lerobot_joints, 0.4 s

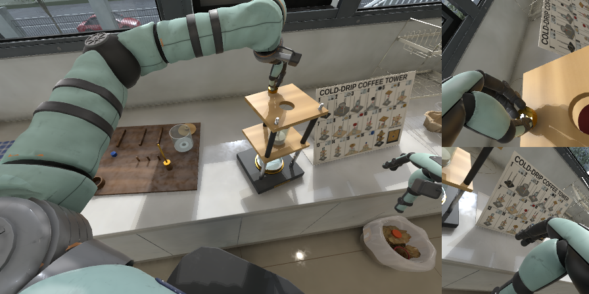R joints 64 84 -44 143 95 -99 107, 396 -227 1054, 0 0 -100, 100 0 0, 81, tips 13 -10 103, 18 89 104, 3 90 105. L joints 98 47 -69 87 95 -84 76, 593 67 1112, 1 -1 -100, -97 24 -1, 11, tips 15 -29 103, 19 -54 105, 5 -50 103. Torso joints 261. Base. Head 22 45. Camera 118 30 1384, 58 27 -77, 37 -93 -4
{"right_j1.pos": 64.2, "right_j2.pos": 84.2, "right_j3.pos": -44.5, "right_j4.pos": 142.5, "right_j5.pos": 95.0, "right_j6.pos": -99.4, "right_j7.pos": 106.5, "right_grip.pos": 100, "right_thumb_x.pos": 12.7, "right_thumb_y.pos": -10.4, "right_thumb_z.pos": 103.3, "right_index_x.pos": 17.8, "right_index_y.pos": 89.0, "right_index_z.pos": 104.3, "right_middle_x.pos": 3.4, "right_middle_y.pos": 89.6, "right_middle_z.pos": 105.3, "left_j1.pos": 97.5, "left_j2.pos": 47.0, "left_j3.pos": -69.4, "left_j4.pos": 87.1, "left_j5.pos": 95.2, "left_j6.pos": -84.3, "left_j7.pos": 75.7, "left_grip.pos": 13, "left_thumb_x.pos": 14.9, "left_thumb_y.pos": -28.7, "left_thumb_z.pos": 103.4, "left_index_x.pos": 19.4, "left_index_y.pos": -54.2, "left_index_z.pos": 104.5, "left_middle_x.pos": 4.7, "left_middle_y.pos": -50.1, "left_middle_z.pos": 102.5, "t1.pos": 261.0, "forward.pos": 0.0, "left.pos": 0.0, "turn_left.pos": 0.0, "pan.pos": 22.1, "tilt.pos": 44.7}

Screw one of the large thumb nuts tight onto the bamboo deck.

{"right_j1.pos": 64.2, "right_j2.pos": 84.0, "right_j3.pos": -44.5, "right_j4.pos": 142.0, "right_j5.pos": 95.1, "right_j6.pos": -99.4, "right_j7.pos": 106.1, "right_grip.pos": 100, "right_thumb_x.pos": 12.6, "right_thumb_y.pos": -10.3, "right_thumb_z.pos": 103.3, "right_index_x.pos": 17.8, "right_index_y.pos": 89.0, "right_index_z.pos": 104.3, "right_middle_x.pos": 3.4, "right_middle_y.pos": 89.6, "right_middle_z.pos": 105.3, "left_j1.pos": 94.8, "left_j2.pos": 46.8, "left_j3.pos": -67.8, "left_j4.pos": 85.8, "left_j5.pos": 96.0, "left_j6.pos": -81.1, "left_j7.pos": 65.5, "left_grip.pos": 0, "left_thumb_x.pos": 13.9, "left_thumb_y.pos": -37.7, "left_thumb_z.pos": 101.4, "left_index_x.pos": 19.4, "left_index_y.pos": -49.2, "left_index_z.pos": 103.5, "left_middle_x.pos": 4.7, "left_middle_y.pos": -51.1, "left_middle_z.pos": 103.5, "t1.pos": 260.2, "forward.pos": -0.1, "left.pos": 0.0, "turn_left.pos": 0.0, "pan.pos": 22.1, "tilt.pos": 44.7}
